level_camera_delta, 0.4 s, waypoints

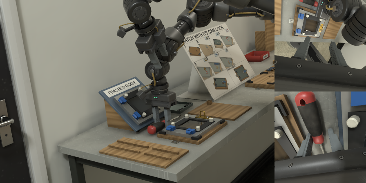R 32 554 1524, -1 100 0, -78 -1 63, 38. L 45 285 1389, 28 85 44, 45 -52 73, 48. Base. Camera 560, -3 27 96, 99 11 0

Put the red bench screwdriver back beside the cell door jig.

R500467500500500500499 L501500500500500500500 B500500500
